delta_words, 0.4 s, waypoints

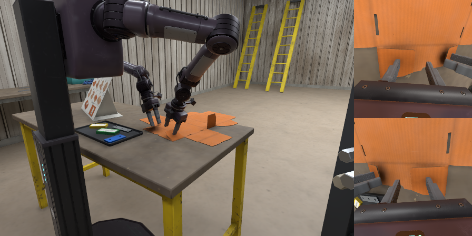R -37 340 990, -28 91 32, 61 42 -67, 56. L -121 339 1081, 29 91 -31, 61 -42 -67, 56. Base. Camera 1181, -1 28 96, 100 2 0

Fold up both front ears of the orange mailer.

R left 3 down 12 away 1 tipaway 0 close 1 L right 2 down 11 near 2 tipaway 0 close 1
